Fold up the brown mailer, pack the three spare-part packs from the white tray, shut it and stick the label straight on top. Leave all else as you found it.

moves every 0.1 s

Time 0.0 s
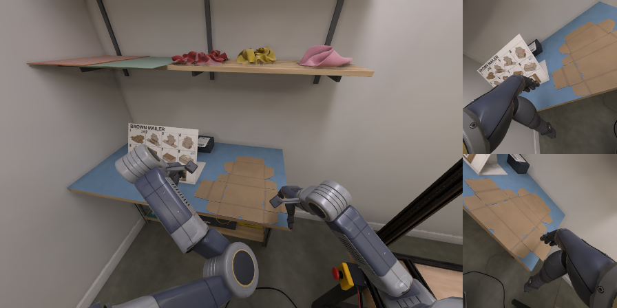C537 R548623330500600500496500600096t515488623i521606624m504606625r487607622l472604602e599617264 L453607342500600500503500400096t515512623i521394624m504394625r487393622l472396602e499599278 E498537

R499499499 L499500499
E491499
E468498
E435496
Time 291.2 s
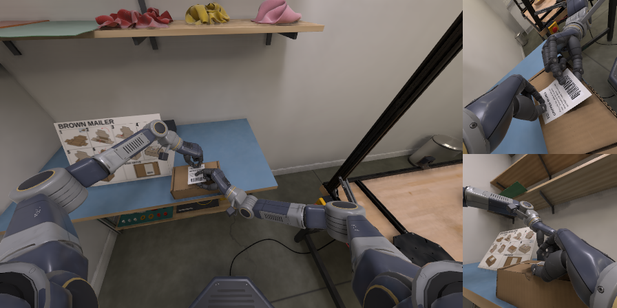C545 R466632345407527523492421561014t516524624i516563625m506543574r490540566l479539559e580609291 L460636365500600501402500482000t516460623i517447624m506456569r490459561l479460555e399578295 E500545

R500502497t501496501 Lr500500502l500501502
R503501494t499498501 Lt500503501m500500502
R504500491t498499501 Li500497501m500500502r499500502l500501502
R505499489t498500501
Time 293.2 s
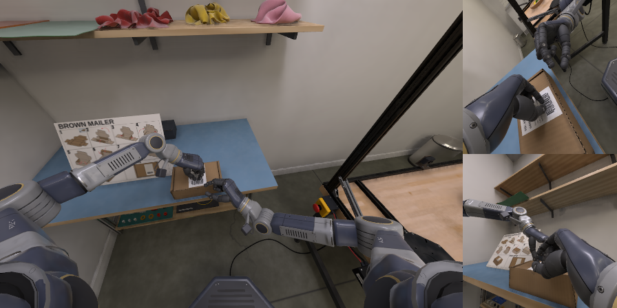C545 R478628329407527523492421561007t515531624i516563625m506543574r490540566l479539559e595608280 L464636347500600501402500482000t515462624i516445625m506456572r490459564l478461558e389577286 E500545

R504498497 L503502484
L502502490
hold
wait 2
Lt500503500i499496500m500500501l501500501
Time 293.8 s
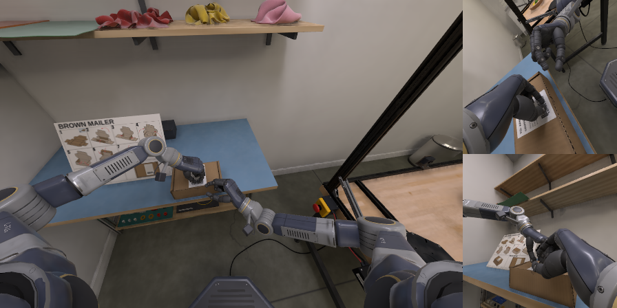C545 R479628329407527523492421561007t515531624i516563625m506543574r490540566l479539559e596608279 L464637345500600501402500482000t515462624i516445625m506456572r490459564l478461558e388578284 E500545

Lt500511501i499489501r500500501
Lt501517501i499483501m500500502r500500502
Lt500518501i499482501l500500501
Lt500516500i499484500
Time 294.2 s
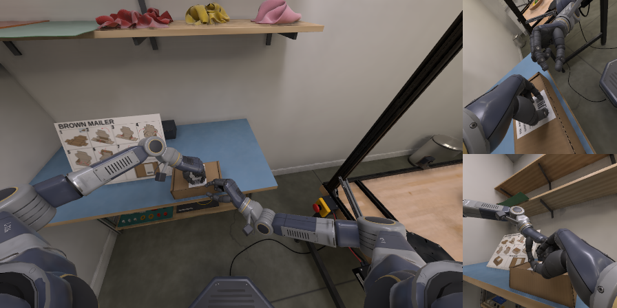C545 R479627329407527523492421561007t515531624i516563625m506543574r490540566l479539559e596608280 L464637344500600501402500482015t515474625i516433625m506456574r490459566l479461559e388578284 E500545

Lt500512500i499488500
Lt500508499i499491499
Li499494500
Lt500502500i500494500
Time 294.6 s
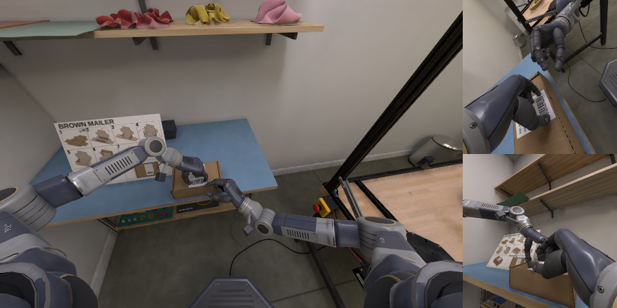C545 R479628329407527523492421561007t515531624i516563625m506543574r490540566l479539559e596608280 L464637344500600501402500482031t515485624i515422624m506456575r490459566l479461560e388578284 E500545

Lt501489499i501507500m500500499r500500499l500500499
Lt502474496i503521497m500500497r500500497l501500498
Lt503461489i504536490l501500497
Lt499506501i499498501m500501500r500501500l501500500
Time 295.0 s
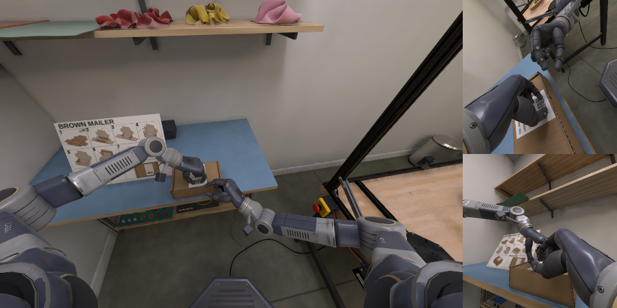C545 R479628329407527523492421561007t515531624i516563625m506543574r490540566l479539559e596608279 L464637344500600501402500482000t517462620i517442621m506456572r490459564l479461558e388578284 E500545

Lm500500502r500500502l500500502
Lr500500502l500500502
Lt499511502i499488502
L499501504t500505501i499491501
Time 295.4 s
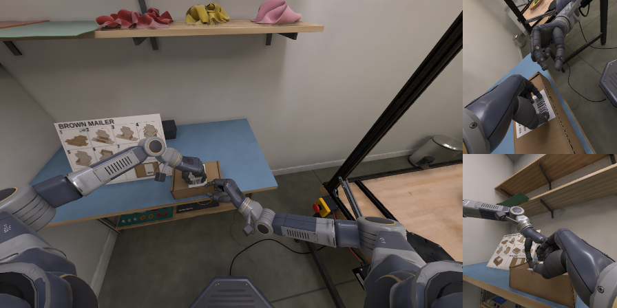C545 R479627329407527523492421561007t515531624i516563625m506543574r490540566l479539559e596608280 L464637344500600501402500482022t515480624i515430625m506456574r490460566l479461559e388578284 E500545

L498501512t500502501i499491501
L497501516i499493500
L497502518
L496502518t499499499i500498500
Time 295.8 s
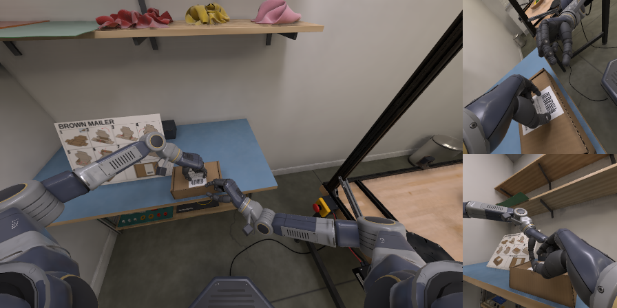C545 R479628329407527523492421561007t515531624i516563625m506543574r490540566l479539559e596608280 L463636351500600500402500482028t517482625i515421625m506456574r490460566l479461559e391578287 E500545

L496502518t497499499e509499511
L496502517i500501501e509498511
L496502517t498499500i500502501
L496502518i500503500
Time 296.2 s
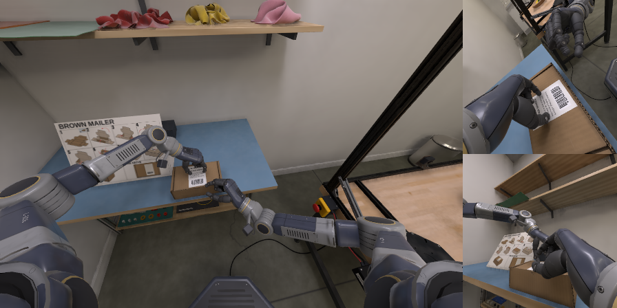C545 R479628329407527523492421561007t515531624i516563625m506543574r490540566l479539559e596608280 L462636358501600500402501482027t515481624i515422626m506456574r490460566l479461559e394578292 E500545

L496502518i499503500
L495502518500500501500t501500500i499503499
L495502518
L497502512i499502500
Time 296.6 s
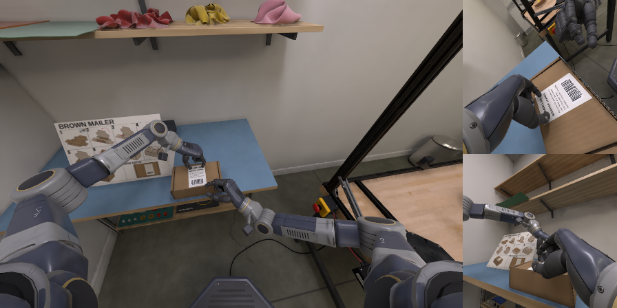C545 R479628329407527523492421561007t515531624i516563625m506543574r490540566l479539559e596608280 L460636366501600500402501482024t517480624i515426625m506456574r490460566l479461559e399578296 E500545

L498502505t498501500
hold
hold
R506495500t500497500i500503500 L498482499e497488501
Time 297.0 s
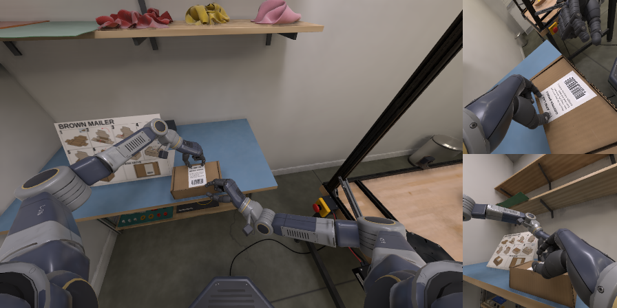C545 R479628329407527523492421561007t515531624i516563625m506543574r490540566l479539559e596608280 L460636367501600500402501482024t515480624i515426625m506456574r490460566l479461559e400578297 E500545

R512491500t500489500i500511500 L496463497500499501500e492479498
R514489499t500484500i500516500 L487459488500496500500e482479488
R513489498i499513500 L477467479500493500500e474484477
R513488499 L469474474500492500500i501500500e471488469
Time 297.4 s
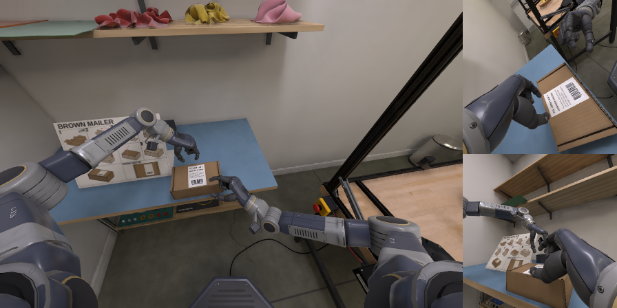C545 R484623329407527523492421561028t515517624i515577625m506543574r490540566l479539559e601604278 L454621362500600500403500477025t515481624i515426626m506456574r490460566l479461559e392569291 E500545

R513489500 L466479473500491500500e472489465
R513490500 L465482472500490500500
R514490500 L465482472499491500500
R514489500 L466481472499491500500
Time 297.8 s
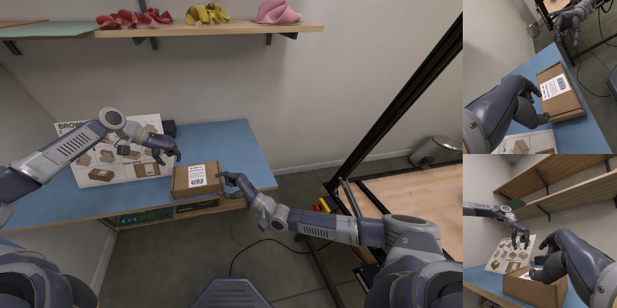C545 R490619329407528523492421561032t515514624i515579625m506543574r490540566l479539559e606599277 L439612351500600501407500463025t515481624i516426626m506456574r490460566l479461559e380566274 E500545

R514489500 L466481472499491500500e484490462
R514489499 L465481472500491500500e487490462
R513490499 L468482474500492500500e490491464
R508494500 L481489483499495500500
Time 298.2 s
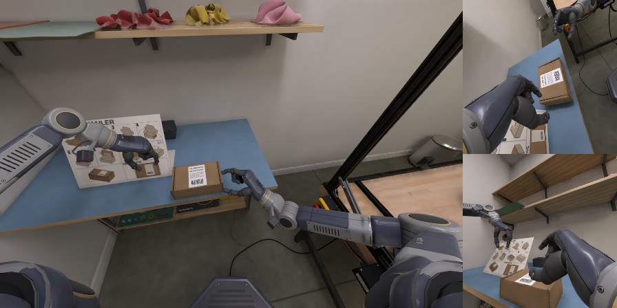C545 R496615330407528523492421561032t515514624i515579625m506543574r490540566l479539559e611593275 L424605339500600501413501451025t515481624i516426626m506456574r490460566l479461559e374562257 E500545

hold
hold
L501500501500500500500
L501500499
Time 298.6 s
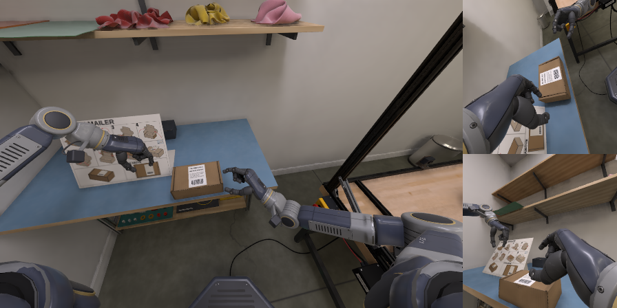C545 R497614330407527523492421561032t515514624i515579625m506543574r490540566l479539559e611593275 L422604338500600500414500449025t515481624i516426626m506456574r490460566l479461559e374561255 E500545

hold
hold
hold
hold
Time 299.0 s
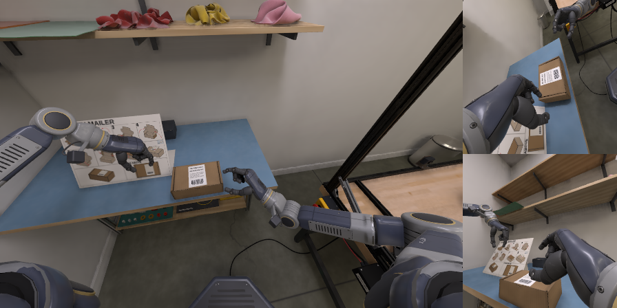C545 R497614330407527523492421561032t515514624i515579625m506543574r490540566l479539559e611593275 L422604338500600500414500449025t515481624i516426626m506456574r490460566l479461559e374562255 E500545

hold
hold
hold
hold
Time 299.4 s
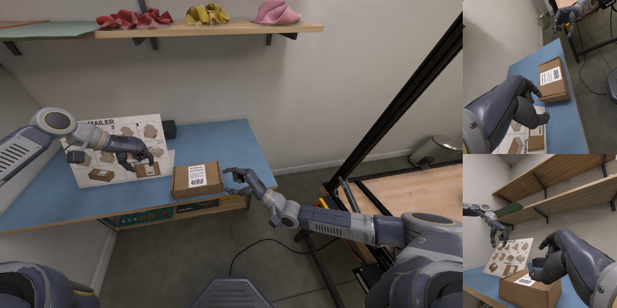C545 R497614330407527523492421561032t515514624i515579625m506543574r490540566l479539559e611593275 L422604338500600500414500449025t515481624i516426626m506456574r490460566l479461559e374562255 E500545

hold
hold
hold
hold
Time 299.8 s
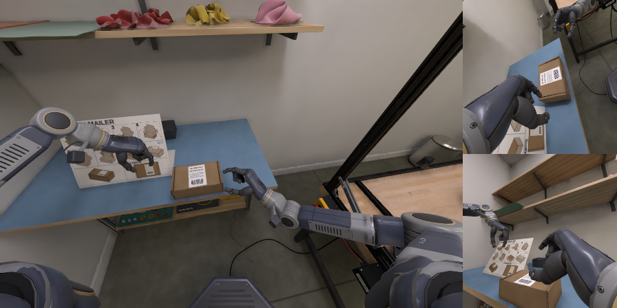C545 R497614330407527523492421561032t515514624i515579625m506543574r490540566l479539559e611593275 L422604338500600500414500449025t515481624i516426626m506456574r490460566l479461559e374562255 E500545

done
